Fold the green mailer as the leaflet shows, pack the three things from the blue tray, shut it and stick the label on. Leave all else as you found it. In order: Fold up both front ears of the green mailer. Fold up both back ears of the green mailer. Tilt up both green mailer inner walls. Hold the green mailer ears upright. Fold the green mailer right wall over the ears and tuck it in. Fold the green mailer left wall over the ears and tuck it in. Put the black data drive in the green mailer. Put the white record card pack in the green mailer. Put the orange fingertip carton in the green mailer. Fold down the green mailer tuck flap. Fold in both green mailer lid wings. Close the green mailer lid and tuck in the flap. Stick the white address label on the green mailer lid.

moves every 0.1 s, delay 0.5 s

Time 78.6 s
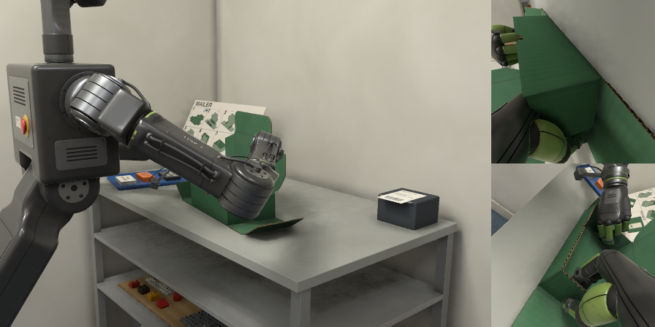C512 R500604582506600505445499583000t515538624i525551625m506549625r490543556l478542551e502564489 L484606636567558546448492585000t513461623i521449624m505450624r490458556l478458551e368571656

Ri496490496
hold
R501500500500500500500
hold
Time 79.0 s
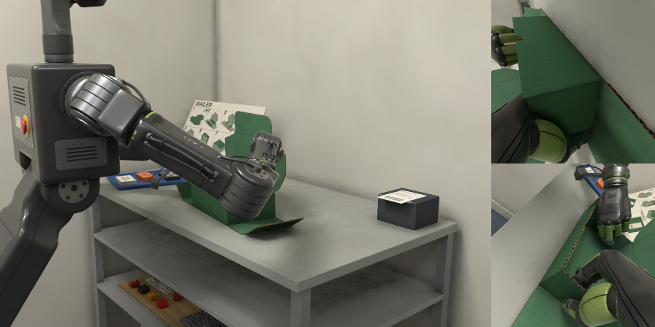C512 R500604582506600505445499583000t515538624i525551625m506549625r490543556l478542551e502564489 L484606636567559546448492585000t513461623i520449624m505450623r490458556l478458551e369571656

R500500501
Rt501529486i496489495m498481486
Rt501528487m498482488
Rt500514495i498495498m499491495
Rt500499500i500501500m501500500
Rt500498500i500503500m500502500
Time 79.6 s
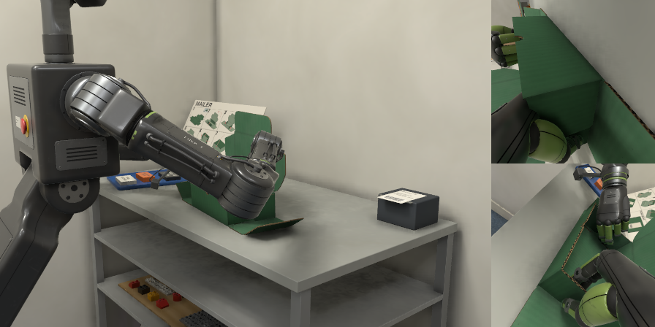C512 R500604582506600505445499584000t515538624i525551625m506549625r490543556l478542551e502564489 L484606636567559546448492585000t513461623i520449624m505450623r490458556l478458551e369571656

Rt500496499i501505500m500504499
Rt500489500i501513500m500514500r500498502l500499502
Rt500486500i500515500m500517499r500499504l500499503
Rt500492501i498510500m500512500r501497505l501498505
Rt500499500r500499506l501499503
Rr500500504l501498503
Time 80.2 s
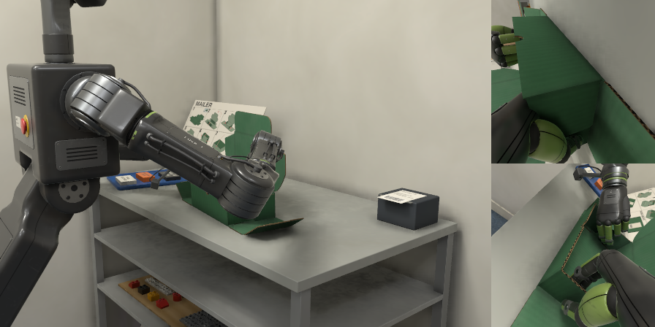C512 R500604582506600505445499583001t515536624i525553625m506551626r490543556l478542551e502564489 L484606636567559546448492585000t513461623i520449624m505450623r490458556l478458551e369571656

Rt500502500r500500504l501499503
Rr500500502l501499503
Rr500500502
Rl500500502
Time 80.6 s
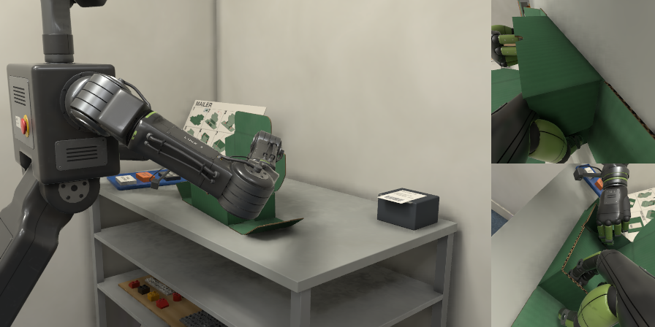C512 R500604582506600505445499583028t515524624i525567625m506567625r490540560l478540555e502564489 L484606636567559546448492585000t513461623i520449624m505450623r490458556l478458551e369571656

Rr500500501l500500501
hold
hold
R501500501
R501501502
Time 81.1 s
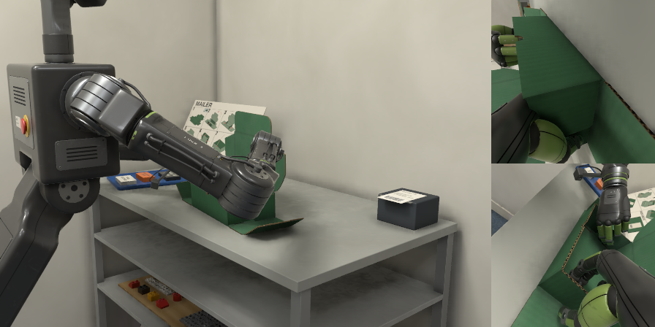C512 R500604582506600505445499583026t515526624i524567625m506567625r490540565l479539559e502564489 L484606636567559546448492585000t513461623i520449624m505450623r490458556l478458551e369571656

hold
R500500502
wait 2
R501480501500502500500
R502461500501505501500
R505454497505507503500
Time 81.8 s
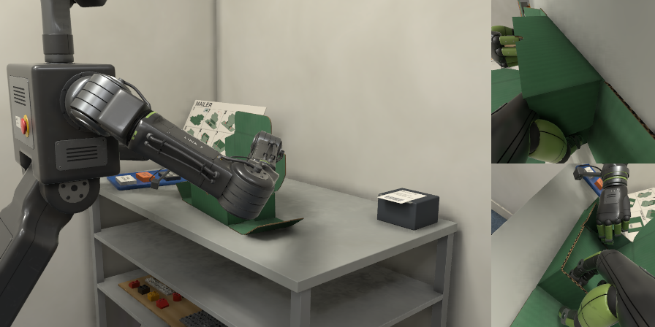C512 R500604582506600505445499583026t515526624i524567625m506567625r490540566l479539560e502564489 L484606636567559546448492585000t513461623i520449624m505450623r490458556l478458551e369571656

R510458492508507505500
R518473480508503507500
R526489468508498508500
R530499461507496508500
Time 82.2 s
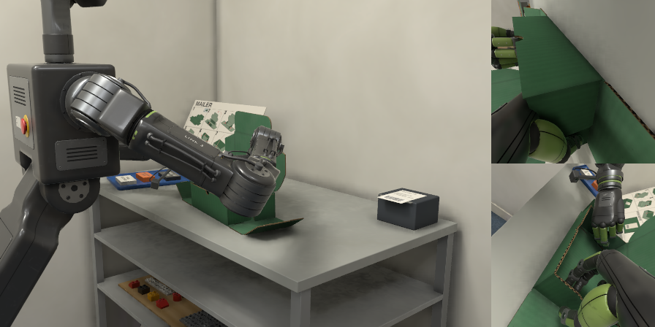C512 R500598583506600505447499585026t515526624i524567625m506567625r490540566l479539560e503563489 L484606636567559546448492585000t513461623i520449624m505450623r490458556l478458551e369571656

R530504460506496508500
R527513463506497507500
R523523468505498506500
R517531474504499504500
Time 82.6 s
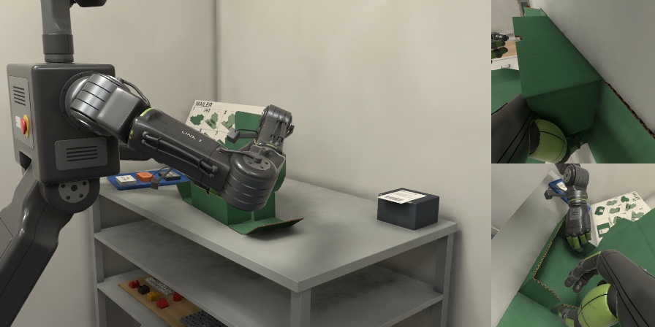C512 R505584577498599516453485587026t515526624i524567625m506567625r490540566l479539560e504558482 L484606636567559546448492585000t513461623i520449624m505450623r490458556l478458551e369571656

R513536480504500503500e491508492
R507536490503500502500
R501531500503500501500
R495520510
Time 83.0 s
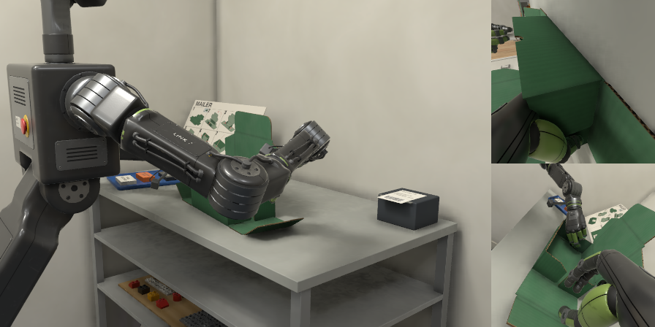C512 R517587560486596526451471582026t515526624i524567625m506567625r490540566l479539560e499558469 L484606636567559546448492585000t513461623i520449624m505450623r490458556l478458551e368571656

R492509515500500501500
R491500517
R491493516
R491486516499500499500
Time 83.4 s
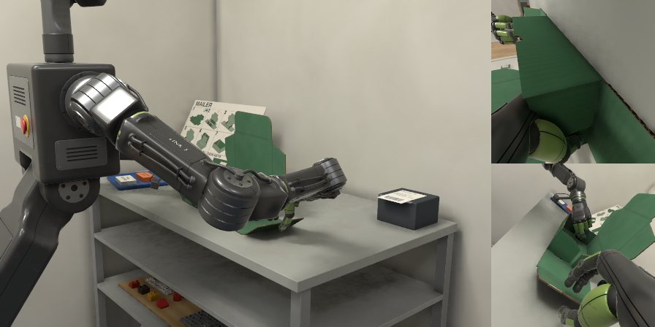C512 R521602553482593532452464580026t515526624i524567625m506567625r490540566l479539560e495561466 L484606636567559546448492585000t513461623i520449624m505450623r490458556l478458551e368571656

R491480516
R491474517497500498500
R490470519496500497500
R488471522495500497500
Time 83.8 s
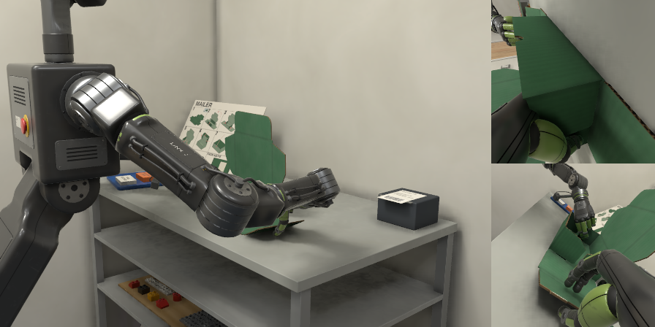C512 R518605559481593532453462580026t515526624i524567625m506567625r490540566l479539560e495565469 L484606636567559546448492585000t513461623i520449624m505450623r490458556l478458551e368571656

R486473525495500497500e513489516
R484476528495500498500t500503500
R483480530495500498500
R482485532495500497500t500504500
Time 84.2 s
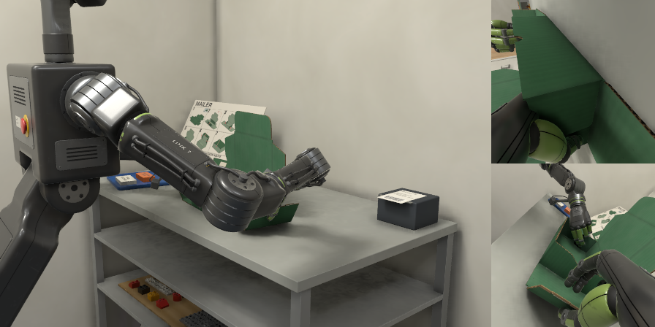C512 R514596565483594529452466581027t515525624i524567625m506567625r490540566l479539560e497564471 L484606636567559546448492585000t513461623i520449624m505450623r490458556l478458551e368571656

R482489532495500497500t500505499
R484489528495500497500
R488487520496500497500
R499481502
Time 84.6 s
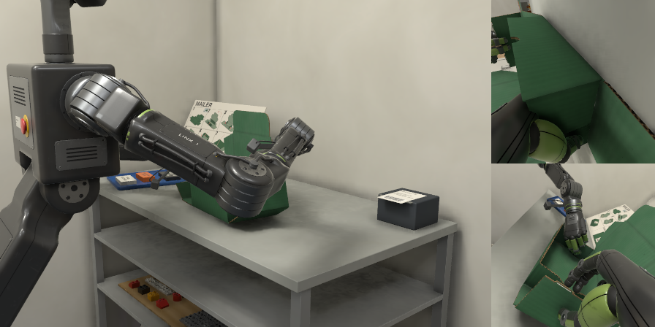C512 R508585575487597522451475583028t515524625i524567625m506567625r490540566l479539560e502559478 L484606636567558546448492585000t513461623i520449624m505450623r490458556l478458551e368571656

R511477483
R521486469501500501500
R526499461503500502500t500499500i500501500m500501500
R528507459503500503500t500497500
